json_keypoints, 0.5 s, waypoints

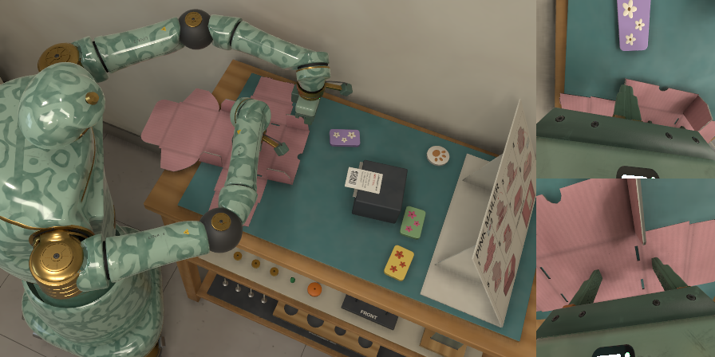R 524 79 27, 0 0 -100, -42 -91 0, 88. L 684 161 74, 3 0 -100, -43 -90 -1, 0. Base. Camera 437 -708 1358, 8 48 -87, 99 -14 1
{"right": {"points": [523.8, 78.6, 146.7, 546.4, 127.8, 26.8, 501.4, 29.6, 26.7]}, "left": {"points": [680.8, 161.1, 194.0, 679.8, 151.6, 74.0, 688.3, 169.7, 74.1]}, "base": [0.0, 0.0, 0.000]}

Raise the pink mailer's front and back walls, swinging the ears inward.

{"right": {"points": [524.3, 78.1, 136.2, 546.8, 127.2, 16.1, 501.6, 28.8, 16.2]}, "left": {"points": [644.8, 178.2, 207.6, 642.5, 168.8, 87.6, 651.1, 187.2, 87.7]}, "base": [-0.1, 0.0, 0.000]}
